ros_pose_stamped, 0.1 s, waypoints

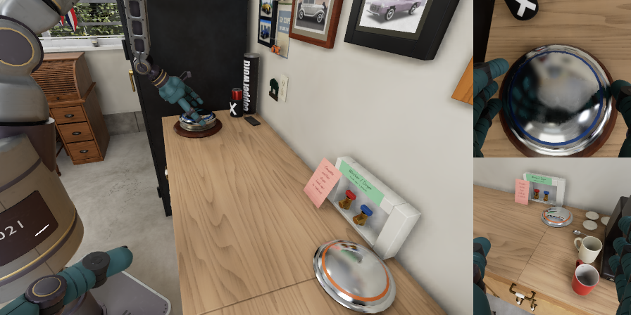R 703 -55 309, 40 84 -37, 91 -41 4, 202, tips 0 -119 232, 37 116 235, 0 116 235, -37 116 235. L 83 867 92, 38 52 -77, 72 -68 -10, 188, tips 0 113 231, 37 -81 237, 0 -104 234, -37 -103 233. Camera 831 -95 602, -39 73 -56, 88 47 1
right_pose: {position: {x: 0.7032, y: -0.0554, z: 0.3087}, orientation: {x: -0.689, y: -0.455, z: -0.482, w: 0.292}}
right_gripper: {position: 0.2017}
right_thumb: {thumb_x: 0.0000, thumb_y: -0.1190, thumb_z: 0.2321}
right_index: {index_x: 0.0368, index_y: 0.1163, index_z: 0.2347}
right_middle: {middle_x: 0.0000, middle_y: 0.1163, middle_z: 0.2347}
right_ring: {ring_x: -0.0368, ring_y: 0.1163, ring_z: 0.2347}
left_pose: {position: {x: 0.0833, y: 0.8673, z: 0.0918}, orientation: {x: -0.870, y: -0.355, z: -0.292, w: 0.178}}
left_gripper: {position: 0.1883}
left_thumb: {thumb_x: 0.0000, thumb_y: 0.1128, thumb_z: 0.2308}
left_index: {index_x: 0.0368, index_y: -0.0807, index_z: 0.2365}
left_middle: {middle_x: 0.0000, middle_y: -0.1039, middle_z: 0.2344}
left_ring: {ring_x: -0.0368, ring_y: -0.1031, ring_z: 0.2333}

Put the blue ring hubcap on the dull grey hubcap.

right_pose: {position: {x: 0.7034, y: -0.0554, z: 0.3088}, orientation: {x: -0.689, y: -0.455, z: -0.482, w: 0.293}}
left_pose: {position: {x: 0.0836, y: 0.8661, z: 0.0884}, orientation: {x: -0.870, y: -0.354, z: -0.294, w: 0.176}}
left_gripper: {position: 0.1736}
left_thumb: {thumb_x: 0.0000, thumb_y: 0.1078, thumb_z: 0.2328}
left_index: {index_x: 0.0369, index_y: -0.0800, index_z: 0.2363}
left_middle: {middle_x: 0.0000, middle_y: -0.0979, middle_z: 0.2364}
left_ring: {ring_x: -0.0369, ring_y: -0.0976, ring_z: 0.2353}
